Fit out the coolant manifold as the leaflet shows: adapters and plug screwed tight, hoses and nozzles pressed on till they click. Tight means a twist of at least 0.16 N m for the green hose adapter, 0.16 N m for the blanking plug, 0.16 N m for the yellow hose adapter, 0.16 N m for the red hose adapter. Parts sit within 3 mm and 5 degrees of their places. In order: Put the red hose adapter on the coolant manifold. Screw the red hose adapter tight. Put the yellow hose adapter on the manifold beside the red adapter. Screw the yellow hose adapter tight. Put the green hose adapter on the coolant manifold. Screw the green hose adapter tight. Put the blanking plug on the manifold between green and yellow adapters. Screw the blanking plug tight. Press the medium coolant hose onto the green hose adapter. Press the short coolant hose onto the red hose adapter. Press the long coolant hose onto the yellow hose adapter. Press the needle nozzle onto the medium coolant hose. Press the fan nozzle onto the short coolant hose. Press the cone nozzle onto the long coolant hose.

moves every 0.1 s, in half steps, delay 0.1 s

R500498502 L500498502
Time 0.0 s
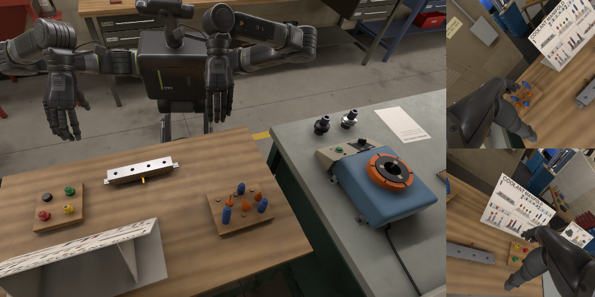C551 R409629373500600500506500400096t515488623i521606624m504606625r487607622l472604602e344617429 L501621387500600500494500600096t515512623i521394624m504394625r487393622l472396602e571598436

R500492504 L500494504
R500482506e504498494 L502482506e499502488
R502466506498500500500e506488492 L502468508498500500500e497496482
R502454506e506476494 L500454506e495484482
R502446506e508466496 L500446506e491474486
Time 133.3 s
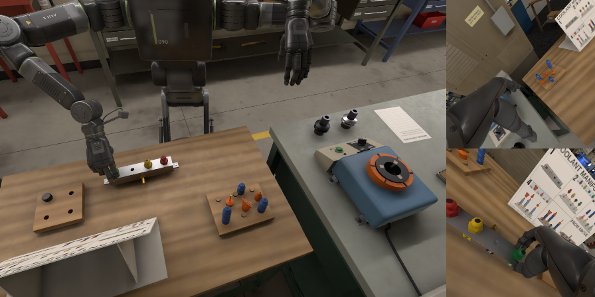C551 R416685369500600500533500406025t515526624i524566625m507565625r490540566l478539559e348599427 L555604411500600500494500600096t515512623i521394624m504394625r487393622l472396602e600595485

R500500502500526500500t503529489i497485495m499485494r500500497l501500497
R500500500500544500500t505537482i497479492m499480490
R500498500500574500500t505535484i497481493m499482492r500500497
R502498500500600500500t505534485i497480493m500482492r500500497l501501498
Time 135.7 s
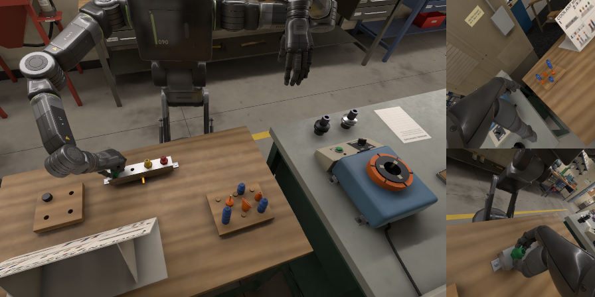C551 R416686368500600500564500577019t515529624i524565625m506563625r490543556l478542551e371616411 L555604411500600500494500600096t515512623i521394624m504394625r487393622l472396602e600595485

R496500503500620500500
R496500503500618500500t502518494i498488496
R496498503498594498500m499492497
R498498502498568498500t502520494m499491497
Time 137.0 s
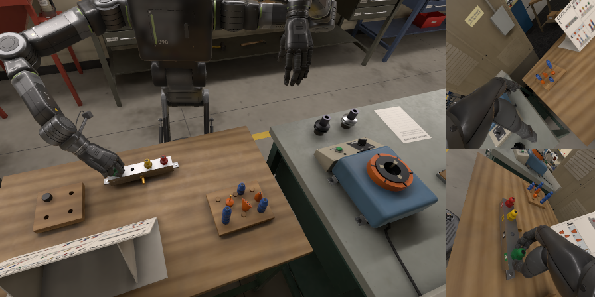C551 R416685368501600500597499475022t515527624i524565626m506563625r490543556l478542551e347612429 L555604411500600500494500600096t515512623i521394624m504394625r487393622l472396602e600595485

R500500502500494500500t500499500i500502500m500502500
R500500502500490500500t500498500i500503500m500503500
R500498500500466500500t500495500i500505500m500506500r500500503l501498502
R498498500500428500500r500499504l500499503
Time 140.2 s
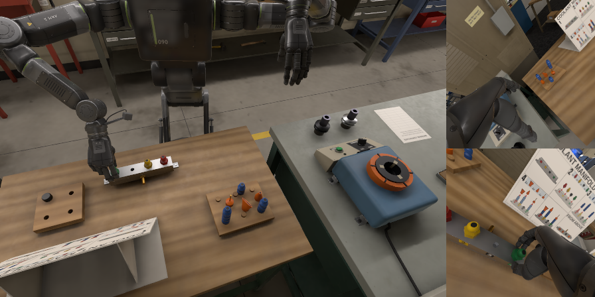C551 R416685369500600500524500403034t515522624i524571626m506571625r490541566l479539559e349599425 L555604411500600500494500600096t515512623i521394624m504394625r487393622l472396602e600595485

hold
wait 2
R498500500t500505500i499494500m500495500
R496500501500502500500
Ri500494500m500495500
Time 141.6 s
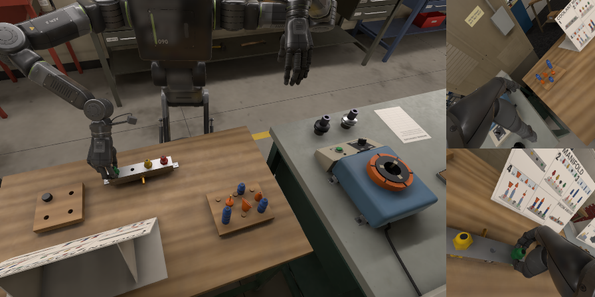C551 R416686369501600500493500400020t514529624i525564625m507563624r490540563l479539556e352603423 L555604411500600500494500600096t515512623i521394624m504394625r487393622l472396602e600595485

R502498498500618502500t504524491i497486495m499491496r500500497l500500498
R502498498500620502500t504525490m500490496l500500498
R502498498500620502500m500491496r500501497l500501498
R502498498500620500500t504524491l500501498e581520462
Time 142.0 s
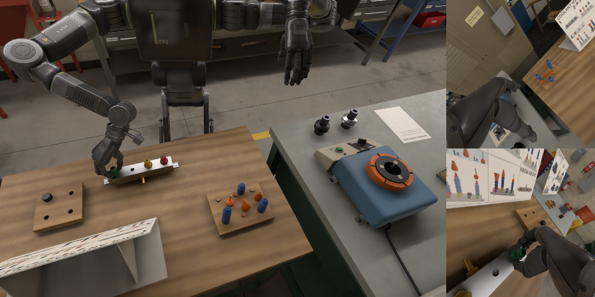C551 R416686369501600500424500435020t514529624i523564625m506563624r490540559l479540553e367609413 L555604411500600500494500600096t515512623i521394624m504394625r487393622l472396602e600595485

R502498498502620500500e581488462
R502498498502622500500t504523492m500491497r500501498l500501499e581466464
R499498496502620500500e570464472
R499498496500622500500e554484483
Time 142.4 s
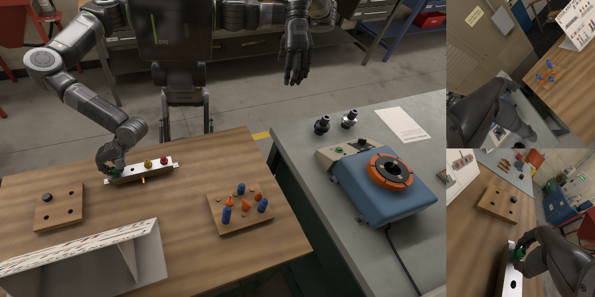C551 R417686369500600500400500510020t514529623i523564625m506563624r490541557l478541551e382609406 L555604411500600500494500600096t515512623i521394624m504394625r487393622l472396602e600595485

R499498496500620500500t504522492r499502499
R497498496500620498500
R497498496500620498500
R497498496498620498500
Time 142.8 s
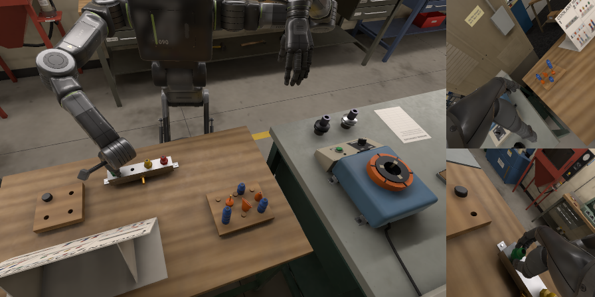C551 R417686369500600501439499579020t515529623i524565625m506563624r490543556l478541551e389610404 L555604411500600500494500600096t515512623i521394624m504394625r487393622l472396602e600595485

R497498496498620500500
R495498497500620498500
R495498497500618498500
R498498498500602498500
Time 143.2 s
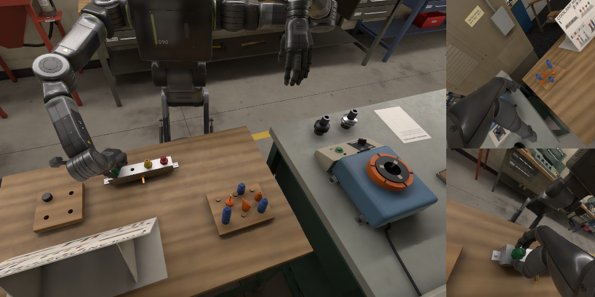C551 R416686368500600500515500599020t513529623i524565625m506564625r489543556l478541551e383614406 L555604411500600500494500600096t515512623i521394624m504394625r487393622l472396602e600595485

R500498498498584498500t509521493i497487496m499488495
R501498496498566498500
R503498493498550498500
R503498493498530498500t511520494i498490497
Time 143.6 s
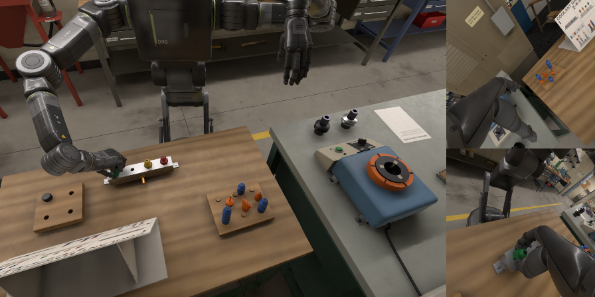C551 R415686369500600501567499574018t510531623i524562625m507566625r489543556l478541551e370616412 L555604411500600500494500600096t515512623i521394624m504394625r487393622l472396602e600595485

Rt512522493i498488496m499484494
hold
Rt513522493
Rt513521493i497490497
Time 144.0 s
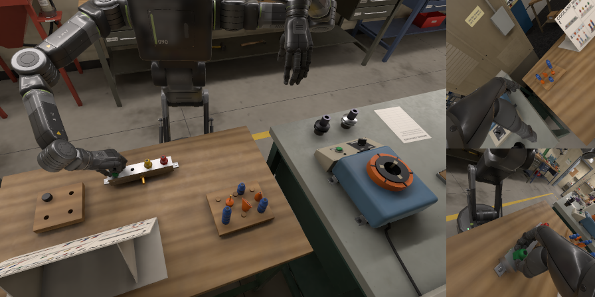C551 R416686369500600501576499565018t510531623i525561625m507566625r489543556l478541551e366616414 L555604411500600500494500600096t515512623i521394624m504394625r487393622l472396602e600595485

Rt507511498i498495499m499492498
R505498493498500500500t499500500i500500499m500499500
R505498493498498500500t500499500i500501500m500501500
R505498493498496500500t500499500i500502500m500501500
R503498495498494498500t500498500i499502500m500502500
R503496495498490498500t500497500i499503500m500502500
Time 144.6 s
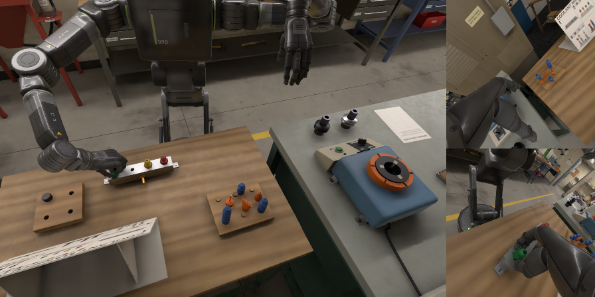C551 R416686369500600501575500566022t510529623i526562625m508569626r489543556l478541551e367616413 L555604411500600500494500600096t515512623i521394624m504394625r487393622l472396602e600595485

R503490495498484498500t502493500i499510500m499507499r500498504l500499502
R506482497498476500500t503493501i498511500m499505500r500499503l501498505
R502478498498468500500t504495501i498509500m499502500r500498507l500499504
R500474500500462500500i499502500r500500504
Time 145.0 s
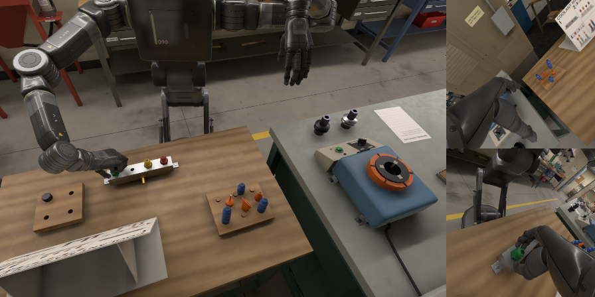C551 R416684368501600500568500574035t512523624i525571625m507574625r490542558l478540553e369615412 L555604411500600500494500600096t515512623i521394624m504394625r487393622l472396602e600595485

R498476500500446500500r500500504l500500502
R498484502500422500500t501500500i500498500m500499500r500500502
R498494502500402500500r500500502l501500502
R500496502500394500500i500499500r500500502
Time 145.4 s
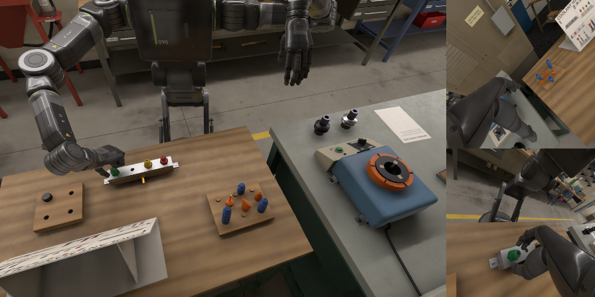C551 R416680368501600500537500593038t514521624i524574625m506573625r490541563l478540557e377613408 L555604411500600500494500600096t515512623i521394624m504394625r487393622l472396602e600595485

R500496502498394502500l501500502e548476482
R500496502498394500500r500499501e538460483
R498494502498394500500e530446485
R498494502500394500500r500499501l500499501
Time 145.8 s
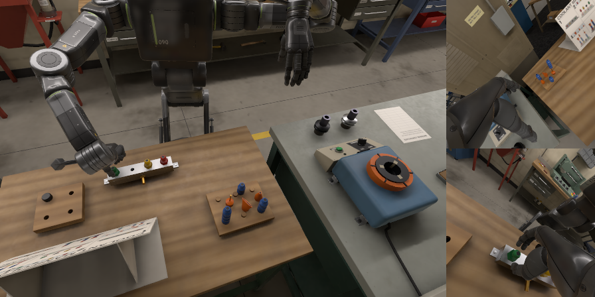C551 R417680368501600500467501594037t515521624i524573625m506573625r490541565l479540559e386608404 L555604411500600500494500600096t515512623i521394624m504394625r487393622l472396602e600595485

R496494503500394502500
R499496504500396500500
R498496502500394500500e483460505
R498496502500396500500
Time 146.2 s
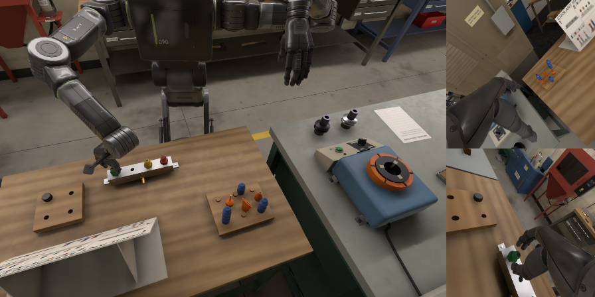C551 R417679368501600500413500549037t515521624i524573625m506573625r490540566l478539560e387600404 L555604411500600500494500600096t515512623i521394624m504394625r487393622l472396602e600595485

R494488503500412500500e466470512
R490476502500442500500e466478514
R479466493498466500500
R465464486498472500500
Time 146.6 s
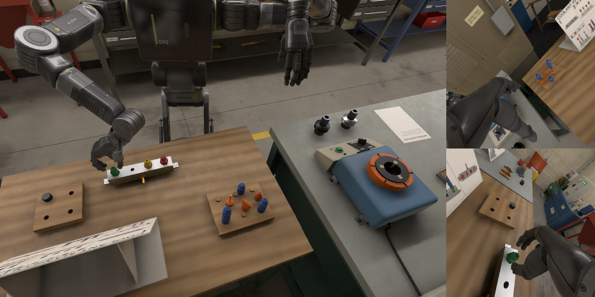C551 R416677368500600501400500492037t515521624i524573625m506573625r490540566l478539560e381594405 L555604411500600500494500600096t515512623i521394624m504394625r487393622l472396602e600595485

R448472478500468500500
R435478475500462500500
R426488472500460500500
R424492470500458500500
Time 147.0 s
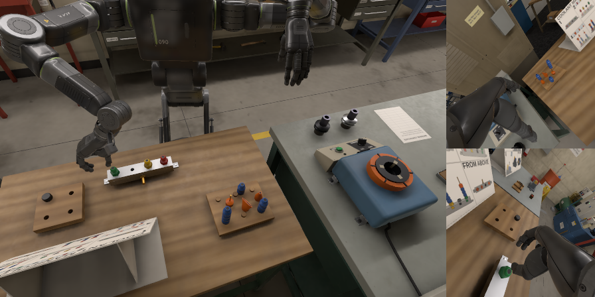C551 R407672364500600500405500470037t515521624i524573625m506573625r490540566l478539560e372589410 L555604411500600500494500600096t515512623i521394624m504394625r487393622l472396602e600595485

R426496470500458500500
R426498468500458500500e436508543
R424500468498458500500e431518550
R424502468498458498500
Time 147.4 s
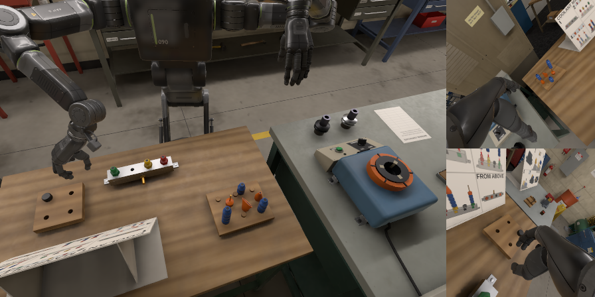C551 R393671358500600501417500444037t515521624i524573625m506573625r490540566l478539560e359588417 L555604411500600500494500600096t515512623i521394624m504394625r487393622l472396602e600595485

R426508470498458498500
R426512470500458500500
R431520473500458500500
R434528473498460500500e467526534
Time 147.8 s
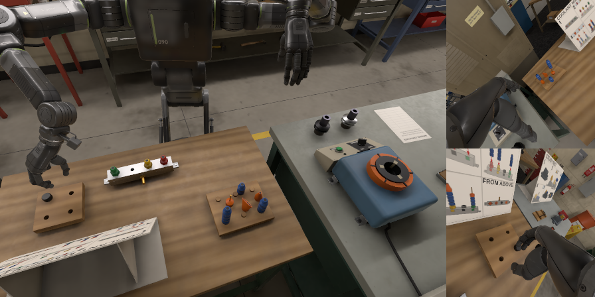C551 R379672351500600500436501423037t515521624i524573625m506573625r490540566l478539560e349591426 L555604411500600500494500600096t515512623i521394624m504394625r487393622l472396602e600595485

R445538477498462500500e472538529 Le499502496
R459544483498466500500e481540521
R472542491498472498500
R485536494500478498500
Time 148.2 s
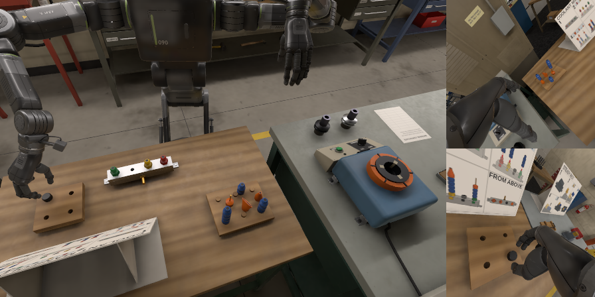C551 R368679346500600500459500409037t515521624i524573625m506573625r490540566l478539560e343597432 L555604411500600500494500600096t515512623i521394624m504394625r487393622l472396602e600595485

R496526499500484500500
R500516500500490500500
R502510502
hold
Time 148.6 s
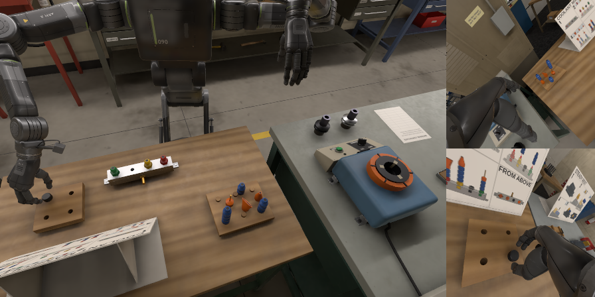C551 R366685346500600500470500405037t515521624i524573625m506573625r490540566l478539560e343599432 L555604411500600500494500600096t515512623i521394624m504394625r487393622l472396602e600595485

hold
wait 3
R502496500
hold
hold
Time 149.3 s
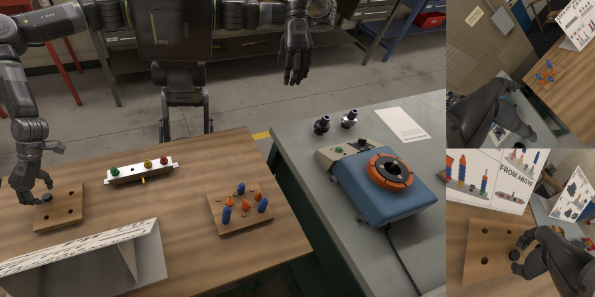C551 R366686346500600500470500405037t515521624i524573625m506573625r490540566l478539560e343600432 L555604411500600500494500600096t515512623i521394624m504394625r487393622l472396602e600595485

hold
R500502498498498500500
R500506498
R500512498
R500514500500498502500
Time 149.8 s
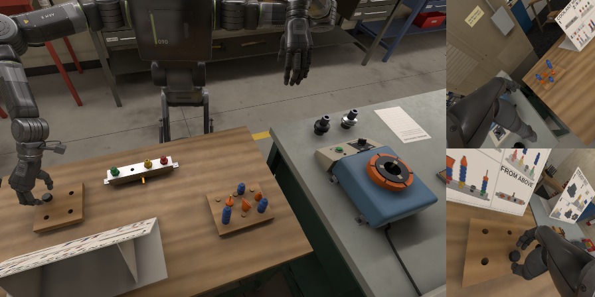C551 R366686345500600500471500404037t515521624i524573625m506573625r490540566l478539560e343600432 L555604411500600500494500600096t515512623i521394624m504394625r487393622l472396602e600595485

R500514500
R500512500
R500506500
R500502500
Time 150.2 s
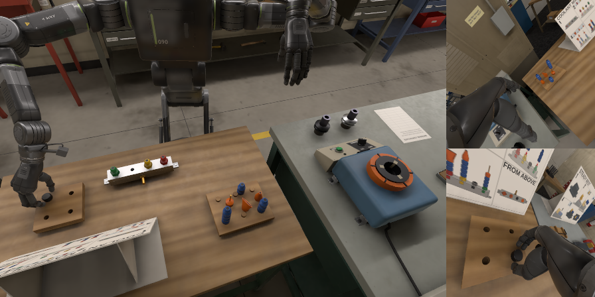C551 R366689345500600500472500404037t515521624i524573625m506573625r490540566l478539560e344601431 L555604411500600500494500600096t515512623i521394624m504394625r487393622l472396602e600595485

hold
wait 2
Rt500505500i500495500m500494500
Rt500510500i500489500m500490500
Rt501510498i499496499m500495498r500500499l501500499
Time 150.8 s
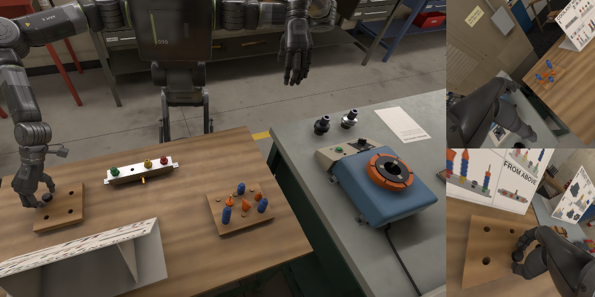C551 R366690345500600500472500404032t515523624i524570625m506570626r490540566l478539560e344602431 L555604411500600500494500600096t515512623i521394624m504394625r487393622l472396602e600595485

Rt500501500i500499500m500498500r501500500l501500500
Rt501500500i500499500m500499500
Rt501514496i499491498m499491497r500500499l500501499
Rt503531488i498483495m499484493r500500497l500500497
